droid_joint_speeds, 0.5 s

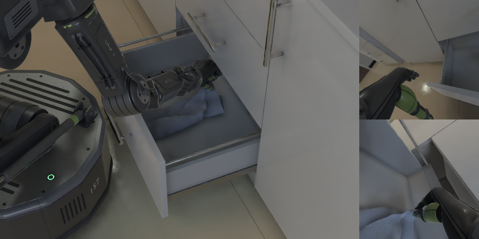R joints -2 25 -11 64 -39 -7 45, 455 -397 172, 34 -31 -89, 94 19 29, 0, tips 15 41 126, 17 51 126, 6 44 64, -10 41 57, -21 40 52. L joints 15 3 -57 114 -17 -98 53, 358 -34 394, 0 0 -100, -100 0 0, 96, tips 15 12 123, 21 -106 124, 4 -106 125, -13 -107 122, -28 -104 102. Torso joints 14. Camera -762 -859 1420, 62 29 -73, 41 -91 -2

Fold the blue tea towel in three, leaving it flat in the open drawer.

[0.21, -0.35, 0.38, -0.28, -0.52, -0.08, 0.13, 1.00, 0.000, 0.000, 0.000, 0.000, 0.000, 0.000, 0.000, 0.002, -0.002, -0.002, 0.001, -0.001, -0.001, 0.003, -0.004, 0.00, 0.00, 0.00, 0.00, 0.00, 0.00, 0.00, 0.00, 0.000, 0.000, 0.000, 0.000, 0.000, 0.000, 0.000, 0.000, 0.000, 0.000, 0.000, 0.000, 0.000, 0.000, 0.000, 0.000]
